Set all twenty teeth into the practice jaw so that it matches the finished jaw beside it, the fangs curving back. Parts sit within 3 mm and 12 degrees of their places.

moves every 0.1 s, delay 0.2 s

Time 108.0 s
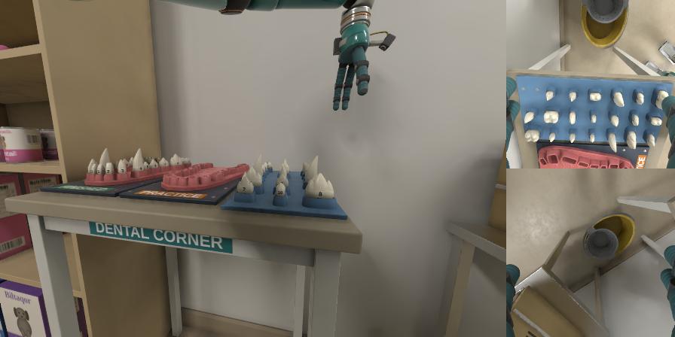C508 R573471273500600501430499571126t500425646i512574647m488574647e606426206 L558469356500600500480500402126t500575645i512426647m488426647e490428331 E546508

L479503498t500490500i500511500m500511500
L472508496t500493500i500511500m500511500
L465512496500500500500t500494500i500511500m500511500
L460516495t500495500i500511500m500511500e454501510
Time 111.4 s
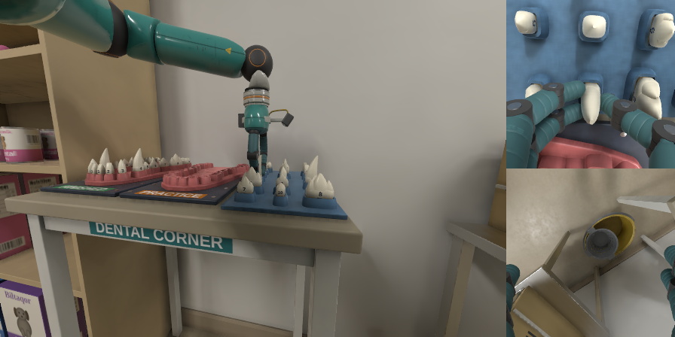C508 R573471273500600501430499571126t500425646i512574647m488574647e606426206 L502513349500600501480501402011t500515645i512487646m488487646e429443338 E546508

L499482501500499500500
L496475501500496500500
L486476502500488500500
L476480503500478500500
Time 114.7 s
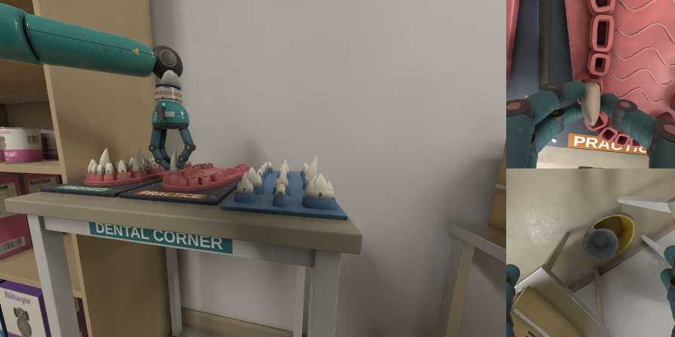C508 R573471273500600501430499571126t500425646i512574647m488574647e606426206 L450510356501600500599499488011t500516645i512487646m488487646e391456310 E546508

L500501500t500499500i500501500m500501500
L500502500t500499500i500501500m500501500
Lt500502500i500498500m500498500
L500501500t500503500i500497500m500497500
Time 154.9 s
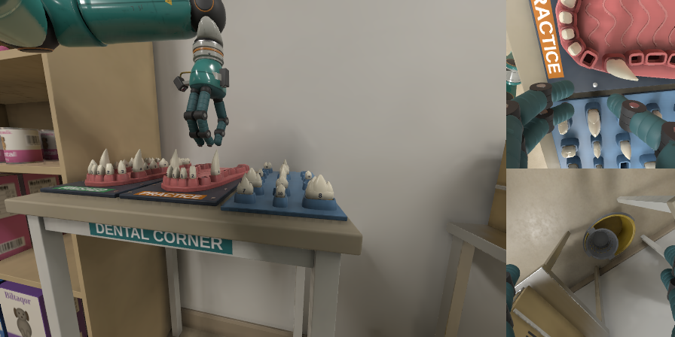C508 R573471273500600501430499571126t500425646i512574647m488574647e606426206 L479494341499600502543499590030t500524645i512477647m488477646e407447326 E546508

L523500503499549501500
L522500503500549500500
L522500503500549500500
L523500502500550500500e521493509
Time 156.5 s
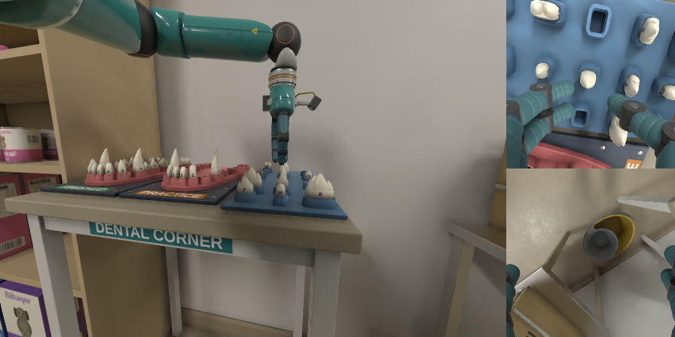C508 R573471273500600501430499571126t500425646i512574647m488574647e606426206 L516505346500600500488500401030t500524645i512477647m488477646e442442342 E546508

L500500500
hold
L500501499t500496500i500504500m500504500
L501506499t500495500i500505500
L501512500t500495500i500505500m500504500
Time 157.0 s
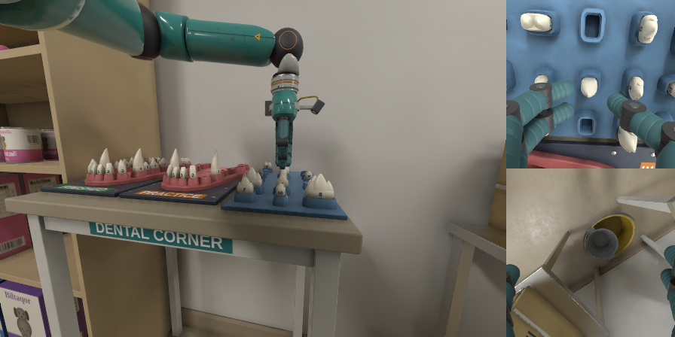C508 R573471273500600501430499571126t500425646i512574647m488574647e606426206 L517507346500600500480500402030t500524645i512477647m488477646e443442342 E546508

L500515500t500495500i500505500m500504500
L500515500t500495500i500505500m500504500
L500511500t500495500i500505500m500504500
L500506500t500495500i500505500m500504500
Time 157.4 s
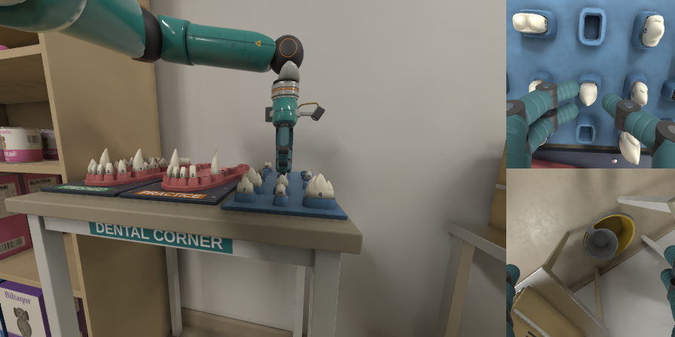C508 R573471273500600501430499571126t500425646i512574647m488574647e606426206 L517510346500600500480500402021t500519645i512482647m488481646e443444343 E546508

Lt500495500i500505500m500504500
Lt500499500i500501500m500501500
Lt500497498i500502498m500502499
Li500502498
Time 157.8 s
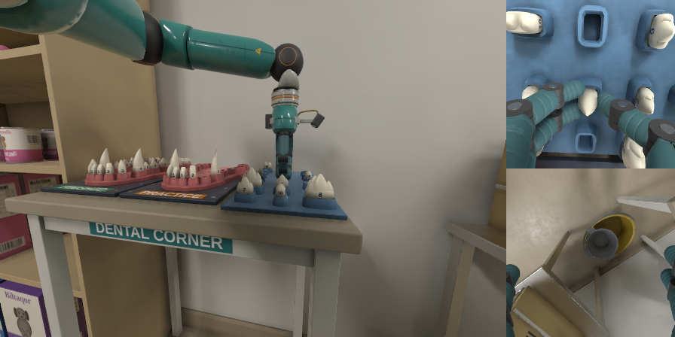C508 R573471273500600501430499571126t500425646i512574647m488574647e606426206 L517514346500600500480500402011t500514646i512487647m488485647e444445343 E546508

L500497500i500502499
L500491500
L499481500500499500500
L496473500500496500500
L488465501500488500500
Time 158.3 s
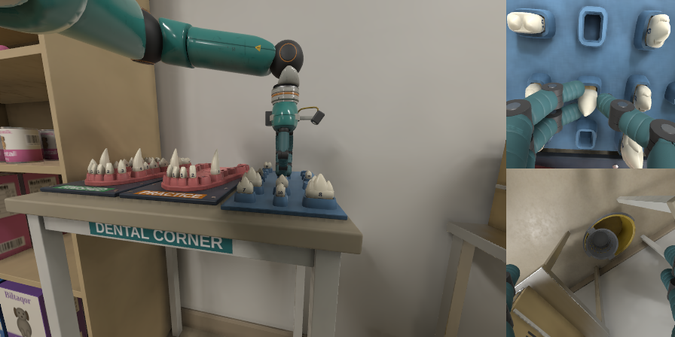C508 R573471273500600501430499571126t500425646i512574647m488574647e606426206 L517511346500600500480500402010t500513645i512486646m488485646e443444343 E546508

L477461501500478500500e477488490
L465464501500467500500
L455471501500459500500
L450481501500454501500
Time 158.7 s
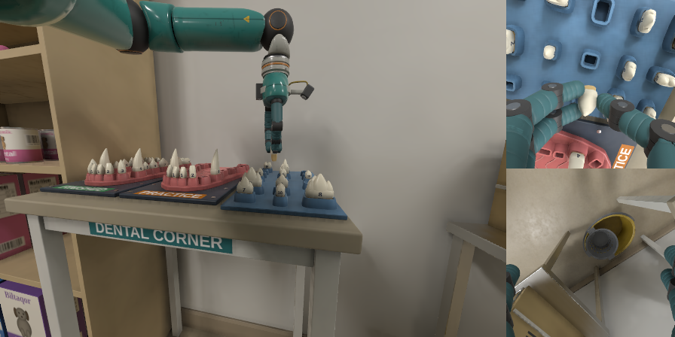C508 R573471273500600501430499571126t500425646i512574647m488574647e606426206 L510496346500600501504500400010t500513645i512486646m488485646e437440340 E546508

L451490501500453501500
L451495501499453500500
L450499501499453500500
L450505501500452501500
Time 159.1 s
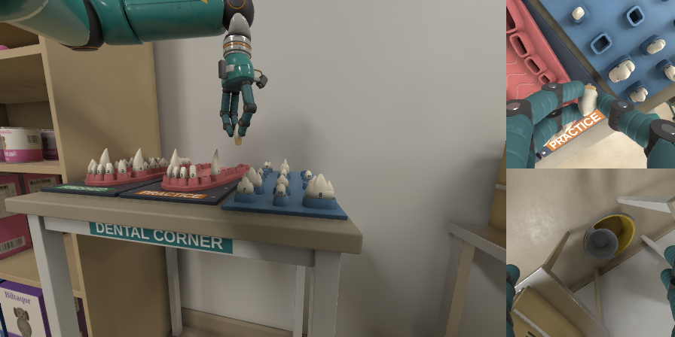C508 R573471273500600501430499571126t500425646i512574647m488574647e606426206 L489489346500600501566500425010t500513645i512486646m488485646e419443333 E546508

L450511501500452501500e464518472
L451518502500453501500e465518469
L453525501499455500500e469516467
L460527501500462501500e474512469
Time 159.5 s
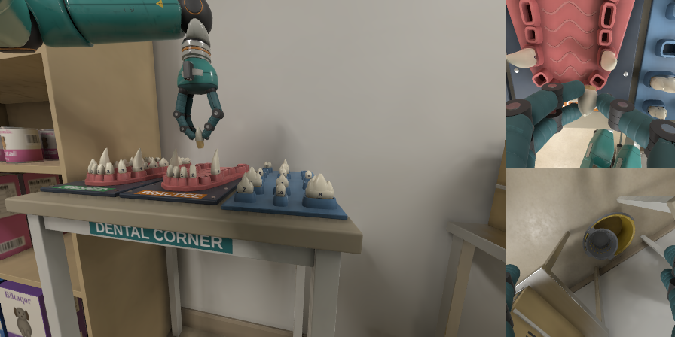C508 R573471273499600501430499571126t500425646i512574647m488574647e606426206 L467492347500600500599500487010t500513645i512486646m488485646e402449322 E546508

L470525501500472501500e482509476
L483519500500483500500t500499500i500503499
L493511500500493500500
L498505500
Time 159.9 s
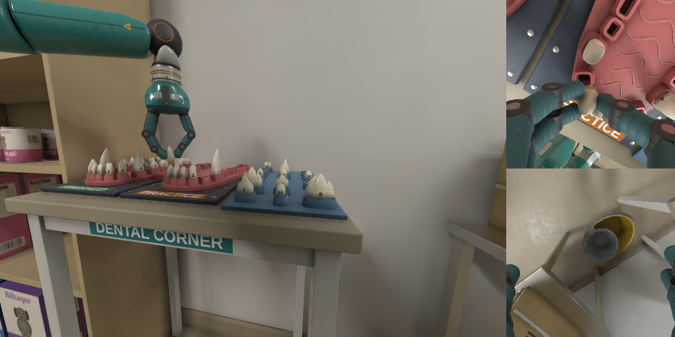C508 R573471273500600501430499571126t500425646i512574647m488574647e606426206 L453502347500600500594501534010t500513645i512486646m488485646e390455309 E546508

hold
hold
L500500500500500500500
hold
L500501501499500501500
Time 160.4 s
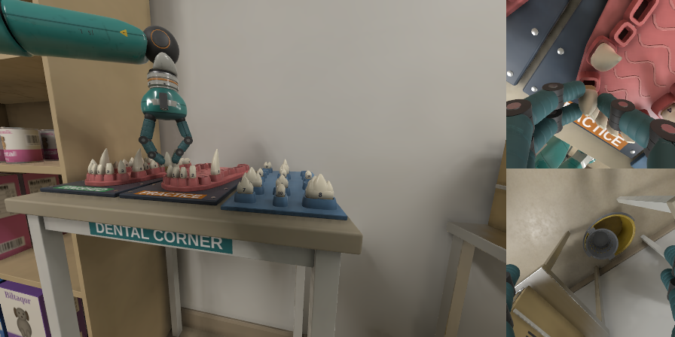C508 R573471273500600501430499571126t500425646i512574647m488574647e606426206 L451505347500600500592500540011t500514645i512487646m488485646e389456307 E546508

L501503501498500501500
L501505500
L500507500499499500500
L500508500
L500509500
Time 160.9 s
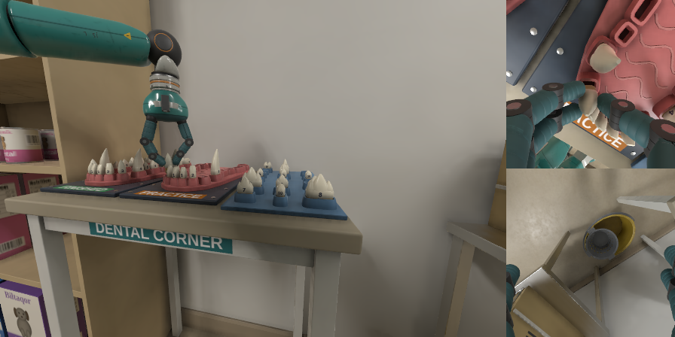C508 R573471273500600501430499571126t500425646i512574647m488574647e606426206 L451506347499600498592502540011t500514645i512487646m488485646e390455308 E546508

L500508500
L500506500
hold
hold
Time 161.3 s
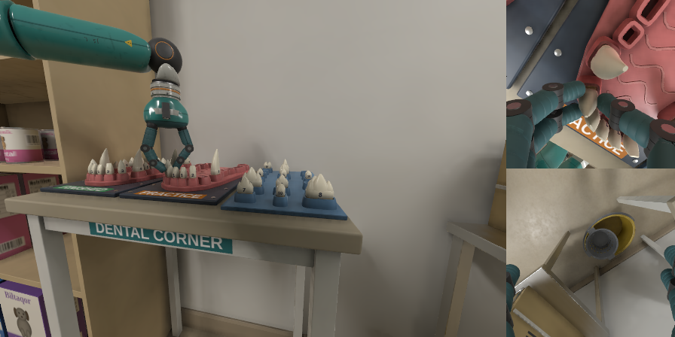C508 R573471273500600501430499571126t500425646i512574647m488574647e606426206 L451510347499600497591502541011t500514645i512487646m488486646e390455308 E546508

hold
L500501500t500498499i500501500m500501500
L500502500t500499500
Lt500501500i500499500m500499500
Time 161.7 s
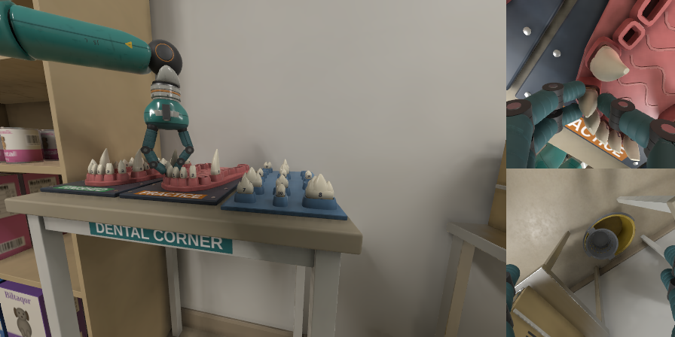C508 R573471273500600501430499571126t500425646i512574647m488574647e606426206 L451511347499600497591502541010t500514645i512487646m488486646e390454308 E546508

Lt500503500i500498500m500498500
L500498500t500504500i500496500m500496500
L500494500t500505500i500495500m500495500
L500487500t500507500i500492500m500493500
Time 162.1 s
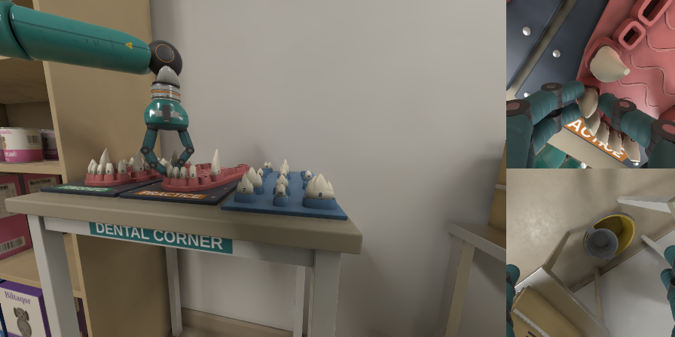C508 R573471273500600501430499571126t500425646i512574647m488574647e606426206 L451511347499600497591502541013t500516645i512486646m488485646e390454308 E546508

L501481501i500494500m500495500e502501503
L505479503500499500500t500504500e505500508
L512479508500496500500e511495515
L523485516500492500500e519490524
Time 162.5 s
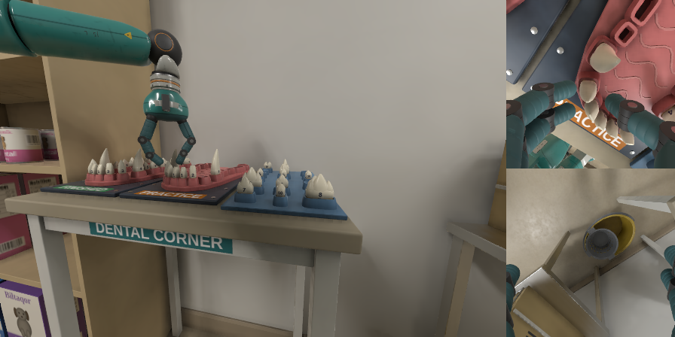C508 R573471273500600501430499571126t500425646i512574647m488574647e606426206 L451505347499600497591502541027t500522645i512479646m488478646e390454308 E546508

L534492523500488500500e527488532
L544496530501485500500
L549499533501483500500
L551501534500482500500
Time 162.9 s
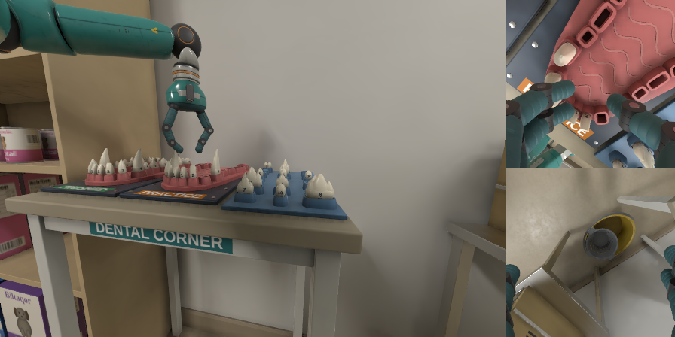C508 R573471273500600501430499571126t500425646i512574647m488574647e606426206 L460499354499600497586502551029t500524645i512478646m488478646e397451318 E546508

L551500534501482500500
L551500534501482500500
L550501534501482500500
L551501535501482500500e557494520
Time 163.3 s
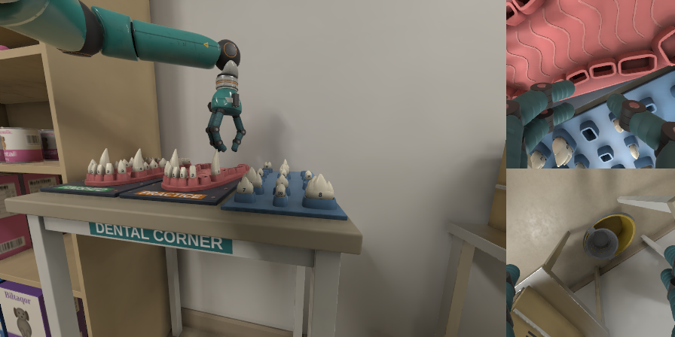C508 R573471273500600501430499571126t500425646i512574647m488574647e606426206 L485499370499600498568502574029t500524645i512478646m488478646e418445333 E546508

L551501535502482500500e560496516
L550502534502482500500e562498511
L548506533501482500500e566505508
L545510531502484499500
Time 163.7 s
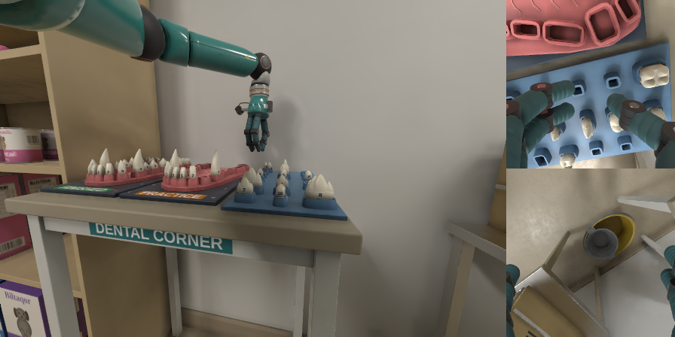C508 R573471273500600501430499571126t500425646i512574647m488574647e606426206 L504499383499600498548502588029t500524645i512478646m488478646e443443343 E546508

L538517527502487499500
L527516520501490500500
L516511512501494500500
L507505506501497500500
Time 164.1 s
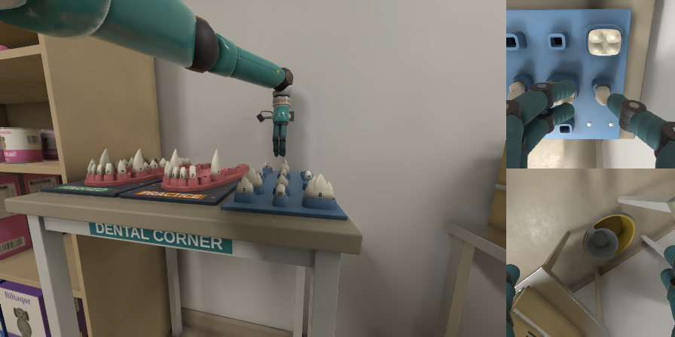C508 R573471273500600501430499571126t500425646i512574647m488574647e606426206 L524503396500600499526501597029t500524645i512478646m488478646e471448344 E546508

L502501503
hold
hold
L500507500t500497500i500503500m500502500
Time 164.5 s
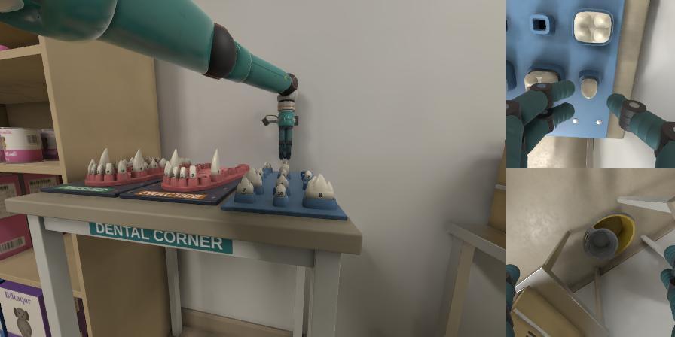C508 R573471273500600501430499571126t500425646i512574647m488574647e606426206 L528506400500600499520501598029t500524645i512478646m488478646e480451343 E546508

L500513500t500495500i500505500m500504500
L500516500t500495500
L500515500t500495500i500505500m500504500
L500510500t500495500i500505500m500504500
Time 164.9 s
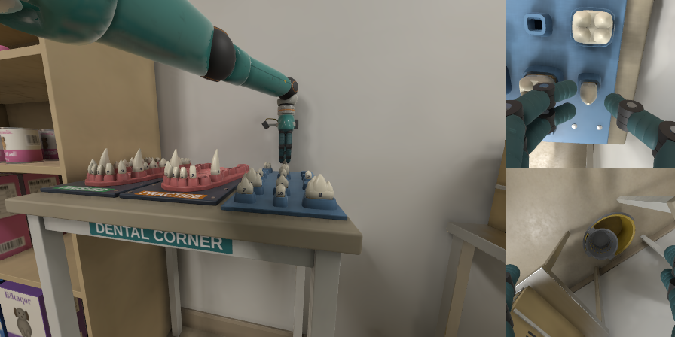C508 R573471273500600501430499571126t500425646i512574647m488574647e606426206 L528509400500600500520500598025t500521645i512480646m488479646e480453344 E546508

L500506500t500495500i500505500
L500502500t500495500i500505500m500504500
Lt500495500i500505500m500504500
Lt500499500i500501500m500499500
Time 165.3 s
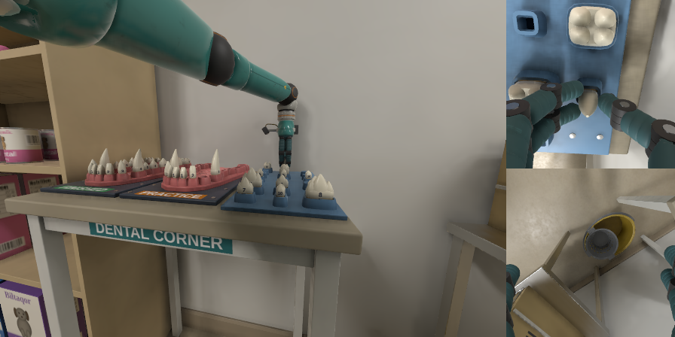C508 R573471273500600501430499571126t500425646i512574647m488574647e606426206 L528514400500600500520500598014t500515645i512485647m488484646e479455344 E546508

L500499500t500497498i500502498m500501499
L500496500i500502498
L500491500t500495498i500504498m500504499
L499481499t500496499i500504500
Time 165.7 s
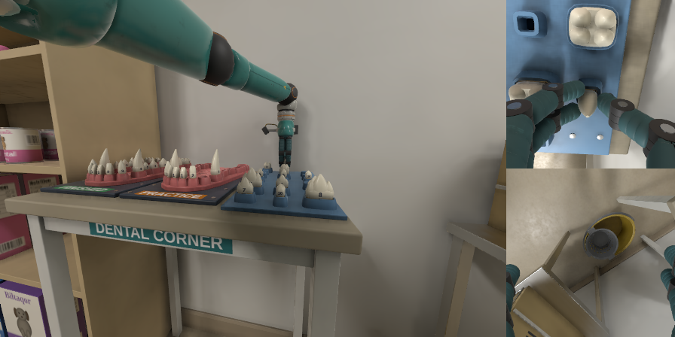C508 R573471273500600501430499571126t500425646i512574647m488574647e606426206 L528514400500600500520500598011t500514646i512487646m488484646e479454344 E546508

L497472497500498500500
L489463489500495500500
L481458481500491500500
L471460472500486500500
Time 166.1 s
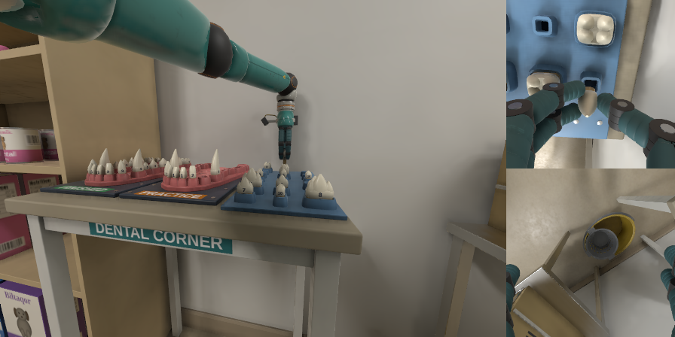C508 R573471273500600501430499571126t500425646i512574647m488574647e606426206 L527504399500600500518500598011t500514646i512487647m488485646e478451344 E546508

L464465463499482500500
L459474459499480500500
L457483457499480500500e439490489
L456491456499479500500
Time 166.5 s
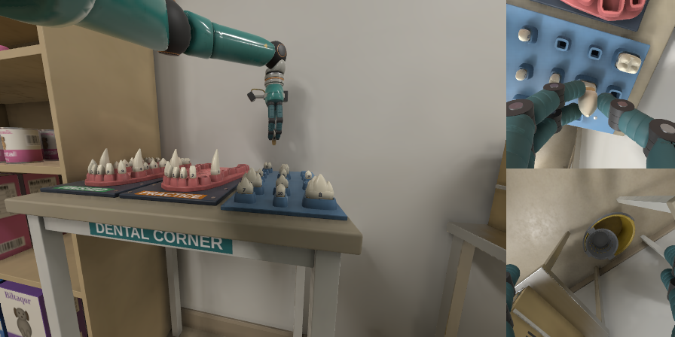C508 R573471273499600501430499571126t500425646i512574647m488574647e606426206 L516490387500600500499500600011t500514646i512487647m488485646e457440343 E546508

L456497455499478500500
L456500456498478500500
L457502457498479501500
L457508457499479501500
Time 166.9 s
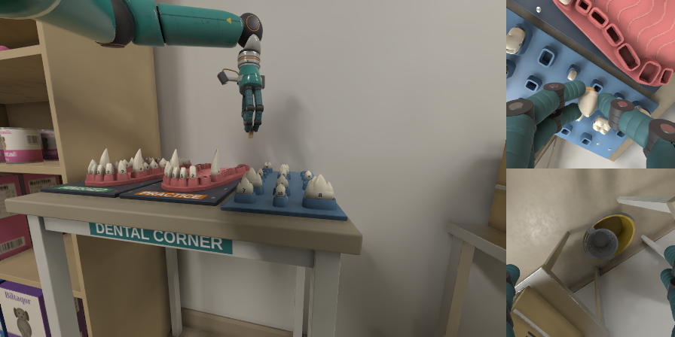C508 R573471273499600501430499571126t500425646i512574647m488574647e606426206 L495485366501600501465499594011t500514646i512487647m488485646e430439337 E546508

L459516459499480501500
L466525466499483500500e463521477
L474532474498487500500e471520480
L485532485499493500500
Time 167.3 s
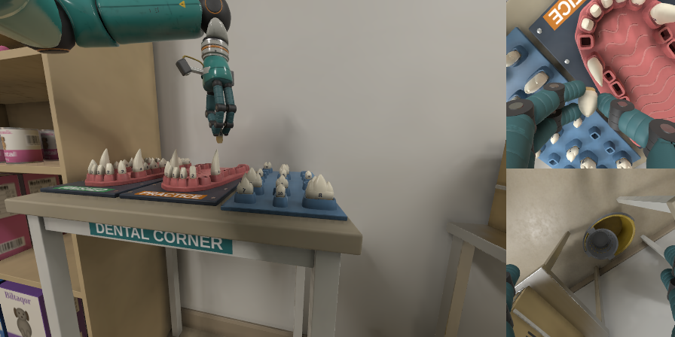C508 R573471273499600501430499571126t500425646i512574647m488574647e606426206 L479489350500600501441499581011t500514646i512487647m488485646e410446328 E546508

L493528493499497500500
L498521498
L499513500
L500506500
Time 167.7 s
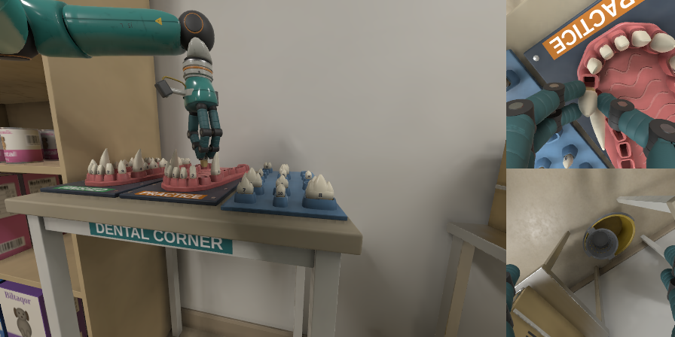C508 R573471273500600501430499571126t500425646i512574647m488574647e606426206 L472503342501600500431501573011t500514646i512487647m488485646e401452321 E546508

hold
hold
L500501500500499501500i500504498m500502500
L500503500499499502500
L500505500
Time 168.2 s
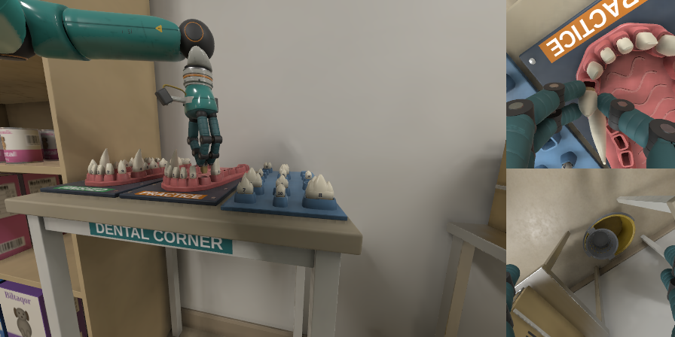C508 R573471273500600501430499571126t500425646i512574647m488574647e606426206 L472505342501600500432501573011t500514646i512487647m488485646e400452321 E546508

L500507500
L500508500
L500509500
L500508500
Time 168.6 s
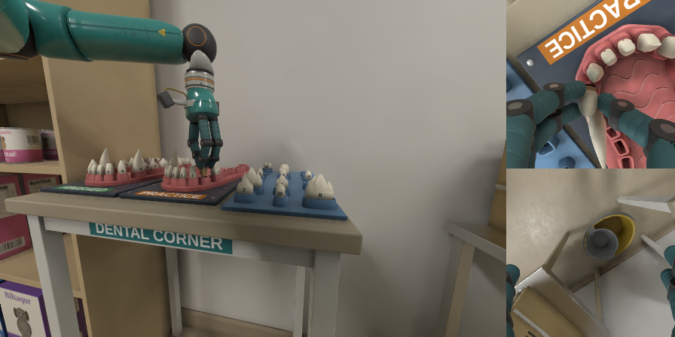C508 R573471273500600501430499571126t500425646i512574647m488574647e606426206 L472507342499600499431500572011t500514646i512488647m488485647e401452322 E546508

L500506500
hold
hold
hold
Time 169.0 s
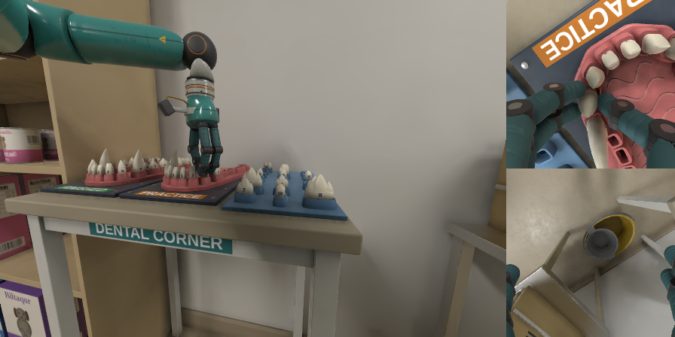C508 R573471273500600501430499571126t500425646i512574647m488574647e606426206 L472510342499600499431500572010t500514646i512488647m488485647e401451322 E546508

L500501500t500498499i500502499m500501499
Lt500499500i500501500m500501500
Lt500502500i500498500m500498500
Lt500503500i500497500m500497500
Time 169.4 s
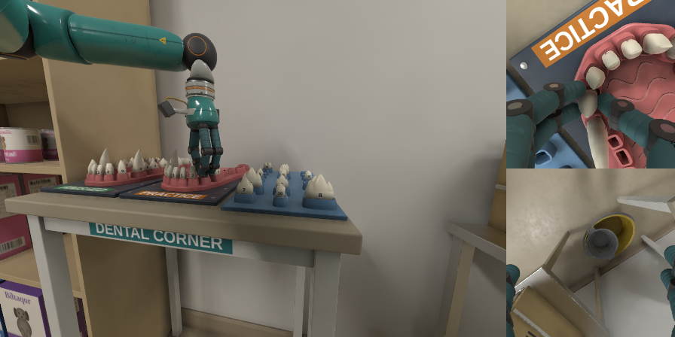C508 R573471273500600501430499571126t500425646i512574647m488574647e606426206 L472511342499600499431500572011t500514646i512487647m488485647e401451322 E546508

L500497500t500504500i500496500m500495500
L500493500t500506500i500494500m500495500
L500487500t500504500m500498500
L500481500
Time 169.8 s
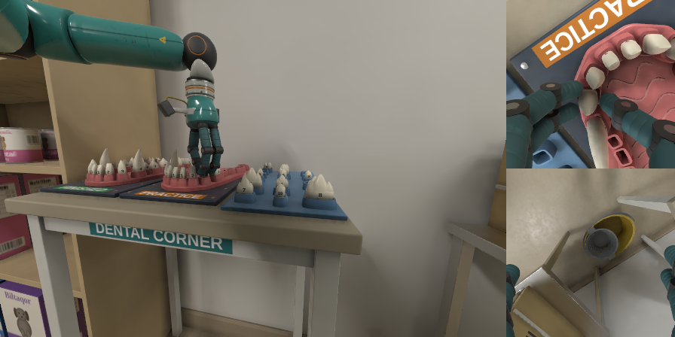C508 R573471273500600501430499571126t500425646i512574647m488574647e606426206 L472510342499600499431500572018t500517646i512484647m488481647e401451322 E546508

L501474501
L504470502500502501500e507499507
L512470507500509500500
L522474514500516500500
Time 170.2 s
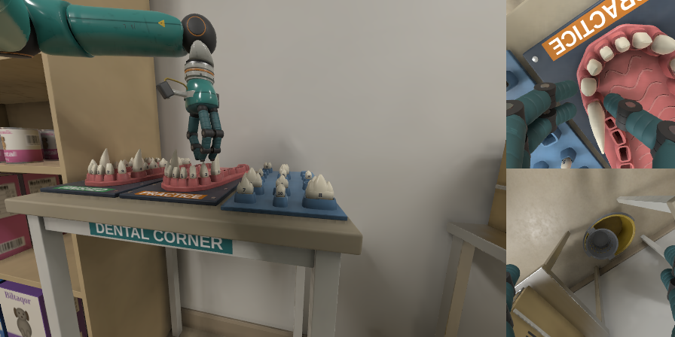C508 R573471273500600501430499571126t500425646i512574647m488574647e606426206 L472502343499600499431500572024t500521646i512480647m488480647e401451322 E546508

L534482522500523500500
L544490527500530499500
L548503530500533499500
L547515529501532499500
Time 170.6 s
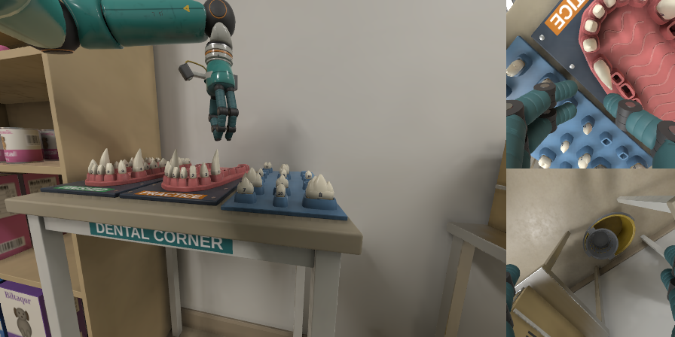C508 R573471273500600501430499571126t500425646i512574647m488574647e606426206 L483491350499600499453500588024t500521646i512480647m488480647e411446329 E546508

L538526524501527499500
L528532518501520499500
L516532511501511499500e515501506
L506528504501505499500
